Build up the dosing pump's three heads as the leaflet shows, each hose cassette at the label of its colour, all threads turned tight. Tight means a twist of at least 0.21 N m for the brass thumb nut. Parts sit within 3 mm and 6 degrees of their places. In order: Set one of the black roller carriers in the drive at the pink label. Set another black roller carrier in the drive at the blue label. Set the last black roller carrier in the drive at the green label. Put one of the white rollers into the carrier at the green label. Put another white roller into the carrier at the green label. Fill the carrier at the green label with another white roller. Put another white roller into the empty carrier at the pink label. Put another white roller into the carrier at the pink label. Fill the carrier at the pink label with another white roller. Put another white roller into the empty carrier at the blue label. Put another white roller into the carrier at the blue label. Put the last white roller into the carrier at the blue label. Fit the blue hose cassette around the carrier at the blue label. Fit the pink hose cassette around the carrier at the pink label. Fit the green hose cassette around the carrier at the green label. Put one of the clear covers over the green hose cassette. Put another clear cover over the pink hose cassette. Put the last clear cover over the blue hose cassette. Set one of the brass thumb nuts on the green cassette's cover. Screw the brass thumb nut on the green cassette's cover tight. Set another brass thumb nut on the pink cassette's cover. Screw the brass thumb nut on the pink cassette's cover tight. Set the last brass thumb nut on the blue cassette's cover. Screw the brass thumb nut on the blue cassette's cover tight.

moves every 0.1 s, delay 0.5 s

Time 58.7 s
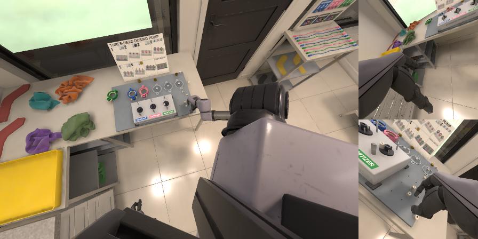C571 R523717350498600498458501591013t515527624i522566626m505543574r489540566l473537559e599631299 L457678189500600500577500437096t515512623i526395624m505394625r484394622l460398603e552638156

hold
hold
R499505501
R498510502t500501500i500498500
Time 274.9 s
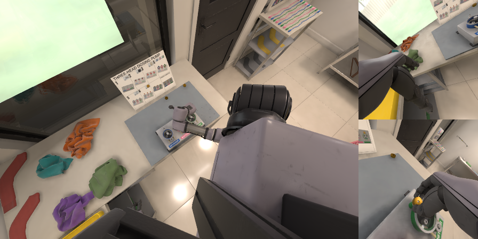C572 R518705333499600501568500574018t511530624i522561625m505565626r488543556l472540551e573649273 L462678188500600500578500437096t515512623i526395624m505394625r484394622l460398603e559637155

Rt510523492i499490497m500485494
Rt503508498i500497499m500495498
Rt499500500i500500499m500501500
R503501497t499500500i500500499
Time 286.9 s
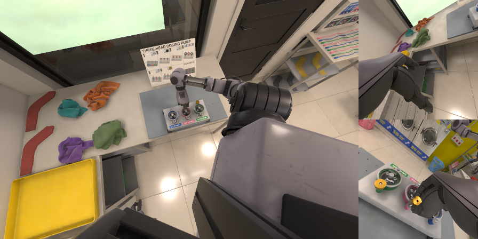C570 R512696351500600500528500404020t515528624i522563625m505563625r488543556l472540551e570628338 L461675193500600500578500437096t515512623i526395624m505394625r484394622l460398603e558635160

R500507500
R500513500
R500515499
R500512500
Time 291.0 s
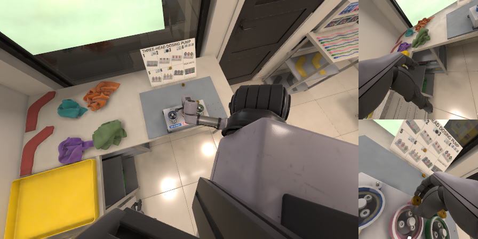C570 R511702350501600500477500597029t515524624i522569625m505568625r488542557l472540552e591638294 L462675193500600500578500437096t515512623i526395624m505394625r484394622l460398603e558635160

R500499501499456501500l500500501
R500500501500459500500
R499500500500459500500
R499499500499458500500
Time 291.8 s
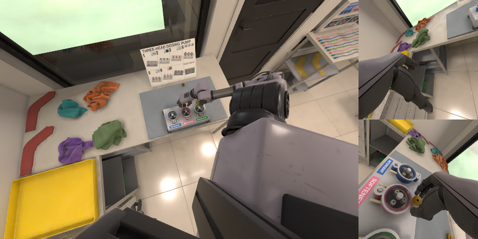C570 R512702351500600501401501488033t515522624i523571625m505571625r489540566l473538559e601610336 L462675193500600500578500437096t515512623i526395624m505394625r484394622l460398603e558635160

R499499500499441499500t500504500i500497500m500496500
R500499500500441499500t500504500i500496500m500496500
R499499499500458499500t500504500i500497500m500496500
R499499499500501499500t500501500i500496500
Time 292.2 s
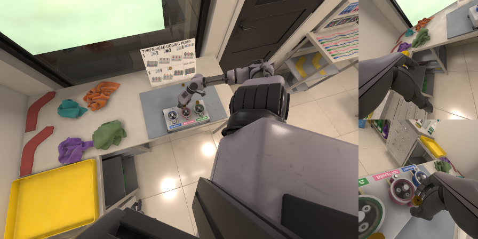C570 R512702351500600502428501430033t515522624i523571625m505571625r489540566l473537559e590609345 L462675193500600500578500437096t515512623i526395624m505394625r484394622l460398603e558635160

R501500500500539499500t500505499i500499500
R503499501499555499500t501517495i500495498m500495497r500500497l500500498
R501499500499558500500t503525491i499490496m500491495
R500499499499559500500t504522493r500500497l500500497
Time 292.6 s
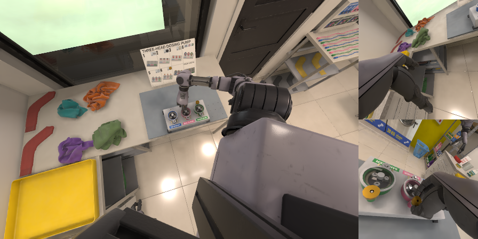C570 R512702351499600501503501400025t515526624i522567625m505566625r489540566l473537559e574626339 L462675193500600499578500437096t515512623i526395624m505394625r484394622l460398603e558635161

R500499499500555501500t504521493i499489497m500490496r500500497
R500499499500550501500t504521493l500500498
R500499499500545501500t504520493r500500497l500500498
R500499499500543501500t503519494i499489497m500491497r500501497l500500498
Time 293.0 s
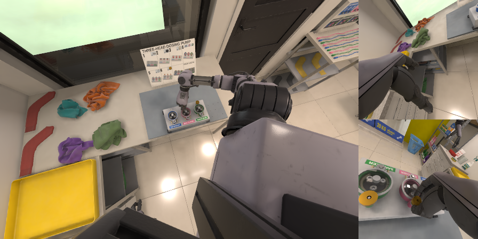C570 R512702351500600501471501404021t514528624i522565625m505564625r489540565l473537559e581620342 L462675193500600500578500437096t515512623i526395624m505394625r484394622l460398603e558635160

R500499498500542501500t503517495i499490497l500501498
R499499498501542501500t503515495i499491497m500492497r500501498l500501498
R499499499501545501500t503514496i499492498m500493497r500501498l500501498
R499499499501550501500t503513496l500501498
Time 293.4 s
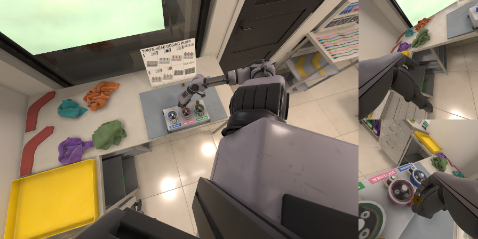C570 R512702351501600501412502453019t515530624i522565625m505563624r489540561l473537556e594607344 L462675193500600500578500437096t515512623i526395624m505394625r484394622l460398603e558635160

R500499499501553501500i499493498r500501499
R499500499501556500500t502512497m500494498r500501499l500501499
R499499500501557500500l500501499
R499499500501560500500
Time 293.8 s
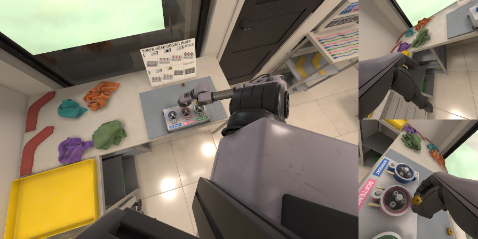C570 R512702351501600500401501511019t515530624i522565625m505563625r488541558l473538553e603614329 L462675193500600500578500437096t515512623i526395624m505394625r484394622l460398603e558635160

R500499500500560500500
R500499500500559499500
R500500500500559499500t501507498i500496499m500497499
R499500500500559499500t499500500i500501500m500501500
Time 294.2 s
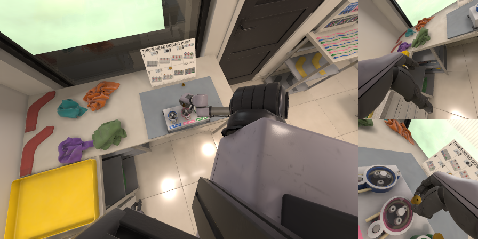C570 R512702351500600500434500575020t515530624i522565625m505563625r488543556l472539551e601629306 L462675193500600499578500437096t515512623i526395624m505394625r484394622l460398603e558635161

R500499500500534499500
R500499500500489499500t501500500i500501500m500501500
R501500500500456499500t501500500i500501500
R501500500501445499500t501499500i500501500m500501500
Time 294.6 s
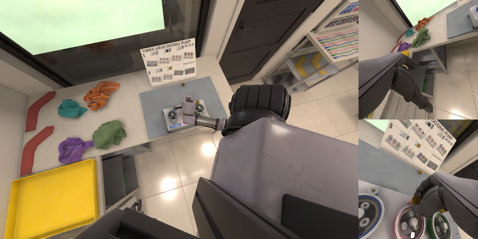C570 R512702351499600499512501599020t515529624i522565625m505562625r488543556l472540551e583643291 L462675192500600499578500437096t515512623i526395624m505394625r484394622l460398603e558635161

R500499500501441500500t500495500i500504500m500504500
R500499500500442501500m500504500
R501500500499442501500i500502500r500500501l500500501
R500500500499441501500m500503500r500499505l500499504
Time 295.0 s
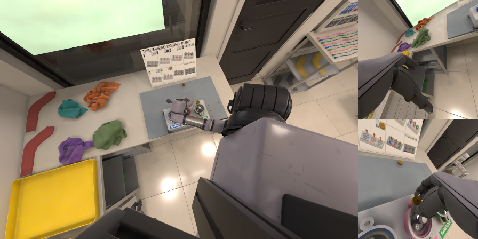C570 R511702351499600499549501587023t515528624i522566625m505565625r488543556l472540551e572647290 L462675193500600500578500437096t515512623i526395624m505394625r484394622l460398603e558635160

R500499500500442501500l500499504
R500499500500445501500r500499505l500499505
R500499500499448501500i500501500r500499505l500499504
R499499501499454501500r500499504l500499504
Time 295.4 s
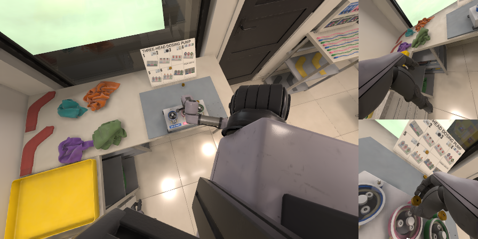C570 R512702351501600500472500596030t515524624i523570625m505568625r488543556l472540551e592638295 L462675192500600500578500437096t515512623i526395624m505394625r484394622l460398603e558635160

R500499501499458500500r500499503
R500500500499459500500
R500500501499459500500
R499499500499459500500
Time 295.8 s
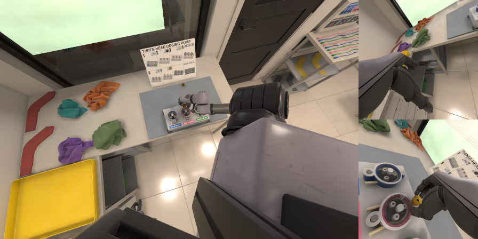C570 R512702350501600501410500544033t515523624i523570625m505571625r488542561l473539555e604622316 L462675192500600500578500437096t515512623i526395624m505394625r484394622l460398603e558635160

R499498499499454499500
R499498499499448499500i500501500
R499498499498443500500t500504500i500497500m500497500
R499499499498441500500t500505500i500496500m500496500
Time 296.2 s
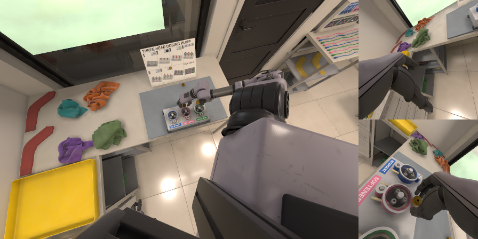C570 R512702351500600501402500483033t515523624i523571625m505571625r489540565l473538559e600609337 L462675193500600500578500437096t515512623i526395624m505394625r484394622l460398603e558635160

R499499499499441500500m500496500
R499499500500442499500t500504500i500496500m500496500
R499499500500456498500t500499500i500496500m500496500
R498499499499479498500i500496500
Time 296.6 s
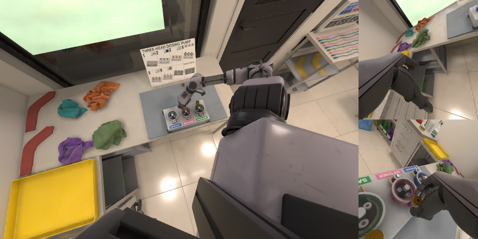C570 R512702351500600502432501426034t515523624i523571625m505571625r489540566l473538559e589610345 L462675193500600500578500437096t515512623i526395624m505394625r484394622l460398603e558635160

Rt500508498i500499499m500498499
R501499501500499499500t501517495i500496498m500495497r500500497l500500498
Rt502524492i499492497m500492496
Rt503523492i499490497m500491496r500500497l500500498
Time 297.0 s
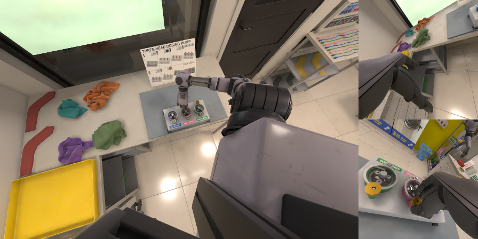C570 R512702351498600501509501400025t516527624i522567625m505566625r489540566l473538559e573628338 L462675193500600499578500437096t515512623i526395624m505394625r484394622l460398603e558635161

R501499499500515500500t503523492i499489497r500500497l500500498
R501500499500537500500m500491496l500500498
R501500499500553500500m500492497r500500497l500500498
R501499499500558500500t504521493i499490497m500493497r500501497l500500498
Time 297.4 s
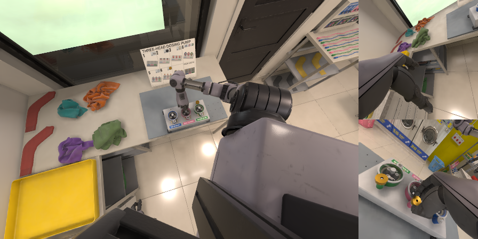C570 R511702351500600500528500404021t515528624i522565624m505563624r489540565l473538559e567632335 L462675193500600500578500437096t515512623i526395624m505394625r484394622l460398603e558635160

R501499499500559500500t504519495i499491498m500494498l500501498
R501500499500560501500t504517495i499492498r500501498l500501498
R501500499500555501500t504516496i499493498m500495498r500501498l500501498
R501500498500548501500t503514496l500501498
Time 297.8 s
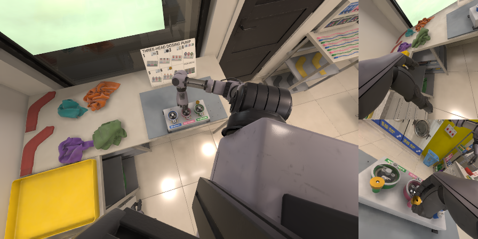C570 R511702351500600500505500400018t514529624i522564624m505562624r489540561l473538556e572628338 L462675193500600500578500437096t515512623i526395624m505394625r484394622l460398603e558635160

R501500498499543501500t503512497i499493498m500496499r500501499
R501500498500542501500l500501499
R500500498500542501500t502511497i499494498
R500500498500543501500t502511497
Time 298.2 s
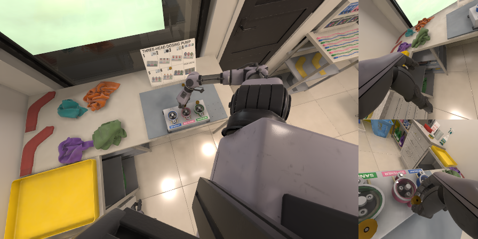C570 R511702351501600501430502429019t515530624i522564625m505562624r488541558l473539553e590610345 L462675193500600500578500437096t515512623i526395624m505394625r484394622l460398603e558635160

R500500498501547501500
R500500498501551500500t503511497
R499500498501555500500
R499500499501557501500
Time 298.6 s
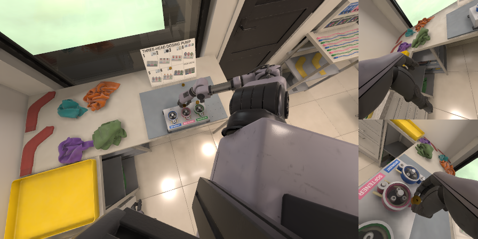C570 R512702351501600500401501485019t515530624i522565625m505563624r488543556l472540551e600609337 L462675193500600500578500437096t515512623i526395624m505394625r484394622l460398603e558635160

R499500499501558501500
R499500500500559500500t502510497
R499500500500559500500t501504499i500497499m500498499
R499500500501556499500t499500500i500501500m500501500
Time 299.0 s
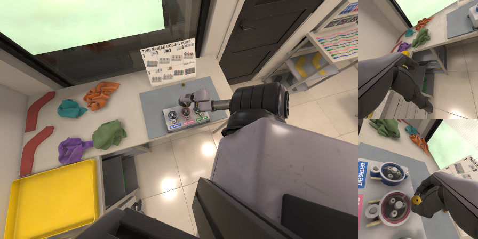C570 R512702351501600500413501549020t515530624i522565625m505563625r488543556l472540551e604622316 L462675193500600500578500437096t515512623i526395624m505394625r484394622l460398603e558635160

R499500499501522499500t500500499
R499500500500478499500t501500500i500501500m500501500
R502500501500450500500t501499500i500501500m500500499
R501499500500443500500t500498500i500503500m500502500
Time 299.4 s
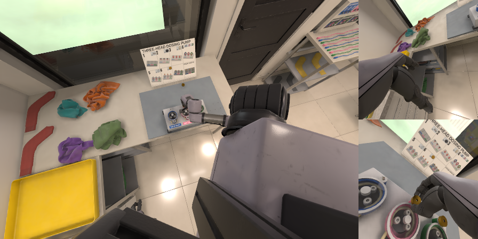C570 R512702351500600499476501597019t515529624i522565625m505562624r488543556l472540551e592638295 L462675192500600499578500437096t515512623i526395624m505394625r484394622l460398603e558635161

R499499499500442501500t500496500i500505500m500504500
R500499500500441501500i500503500
R500499500499444501500t500497500m500504500r500499504l500499503
R500499500499447501500r500498506l500499504
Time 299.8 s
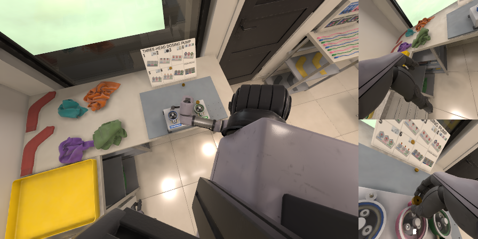C570 R512702351500600500504500600023t515528624i522567625m505565625r488543556l472540551e584642291 L462675192500600500578500437096t515512623i526395624m505394625r484394622l460398603e558635160

R499499500499450501500m500502501r500498507l500499504
R500499501499455501500i500500501r500499505l500499504
R500500501499458500500r500499504l500499504
R500500501500459500500l500499503
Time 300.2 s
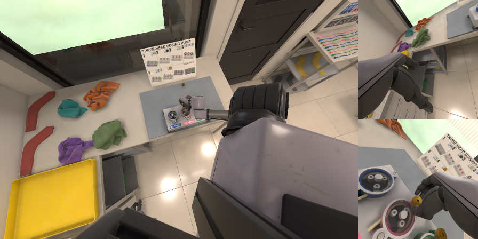C570 R512702350501600501429500571030t515524624i523571625m505568624r488543556l472540551e602628307 L462675193500600500578500437096t515512623i526395624m505394625r484394622l460398603e558635160

R499500500500459500500l500499502
R500499500499458499500
R499498499498452499500
R499498499498445500500i500497500m500498500
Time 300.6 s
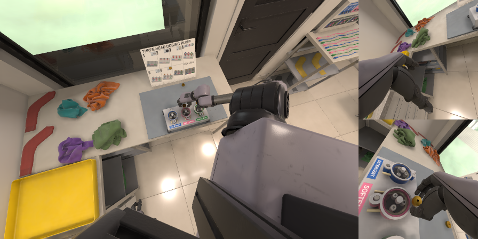C570 R512702350500600500400500508033t515523624i523571625m505571625r489540563l473539556e603614329 L462675193500600500578500437096t515512623i526395624m505394625r484394622l460398603e558635160

R498498499498441500500t500504501i499494500m500495500
R499499499499442500500i499494500m500495500
R499499499500442499500t500504500i500495500m500495500
R500499499500446499500m500499500
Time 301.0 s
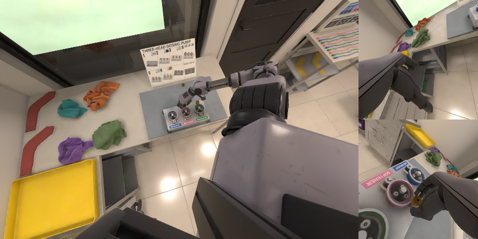C570 R512703351500600502413501451033t515523624i523571626m505571625r489540566l473538559e595607344 L462675193500600500578500437096t515512623i526395624m505394625r484394622l460398603e558635160

R499499499499483498500t500509498i500494499m500497499r500500499l500500499
R500500500499527498500t501516496i499491497m500494497r500500497l500500498
R502500501500552499500t501517495m500494497l500500497
R501499500500558500500t503514496r500500497
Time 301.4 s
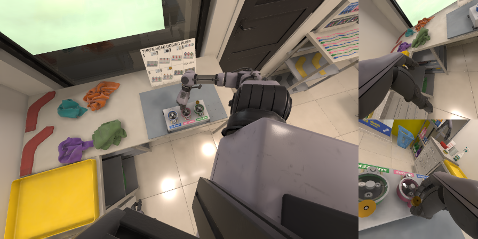C570 R512702351499600501474500403026t515525625i522566626m505567625r489540566l473537559e580620342 L462675193500600499578500437096t515512623i526395624m505394625r484394622l460398603e558635161

R501499499499558500500t504514497i499491498m500496499r500500497l500500498
R501500499500558500500t505513497l500500498
R501500499500552500500t505512497r500500497l500500498
R501500499500547501500t504509498i499492498m500497500l500501498
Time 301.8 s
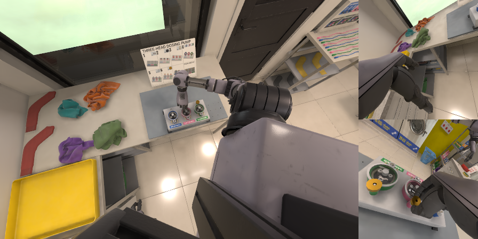C570 R511702351500600500499500400020t514528624i522564626m505562624r489540564l473538558e574626339 L462675193500600500578500437096t515512623i526395624m505394625r484394622l460398603e558635160

R501500499500544501500t504507499i499493498m500498500r500501497l500501498
R501500498500542501500t503506499i499494498m500499500l500501498
R501500498500541501500t502504499m500500499r500502500l500501499
R501500498500544501500t502503500i500496499r500501502l500501501
